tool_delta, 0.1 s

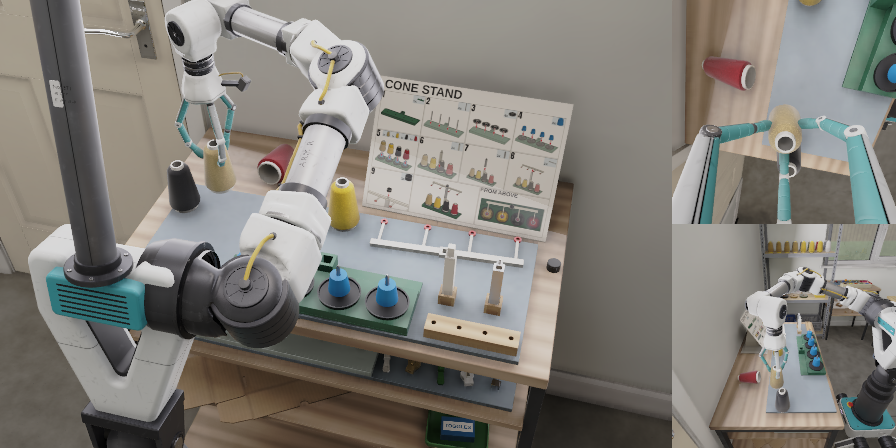R -283 956 1270, 1 100 1, -57 1 -82, 43, tips 0 -26 199, 26 15 199, -24 14 199. Base. Camera 1103, -3 68 74, 100 4 0

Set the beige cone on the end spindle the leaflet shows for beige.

R555543478499501500485t500510498i486491496m514491496 B500500500
